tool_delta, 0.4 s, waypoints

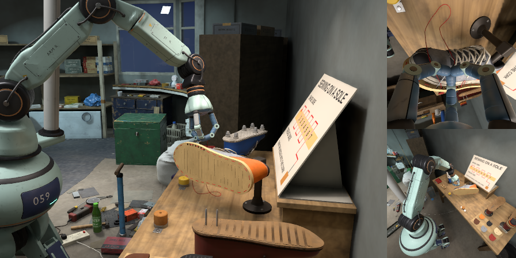R 35 302 1088, 17 92 -35, 65 -37 -66, 0, tips 0 -10 133, 5 3 134, -5 2 135. Base. Camera 505, 0 23 97, 100 0 0

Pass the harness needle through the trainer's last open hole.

R490501503500500500501t500510493i486492488m516491486 B500500500
